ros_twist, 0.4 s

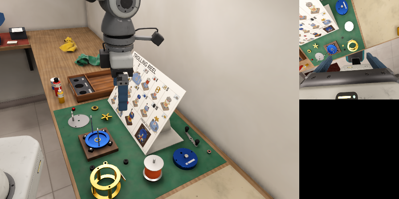R 418 98 1158, 0 0 -100, 0 -100 0, 110. Base. Camera 365 -365 1450, 23 80 -55, 97 -23 7

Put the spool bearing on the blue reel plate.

twist: {linear: {x: 0.000, y: 0.000, z: -0.105}, angular: {x: 0.00, y: 0.00, z: 0.00}}
gripper: {position: 0.110}
cmd_vel: {linear: {x: 0.000, y: 0.000}, angular: {z: 0.000}}
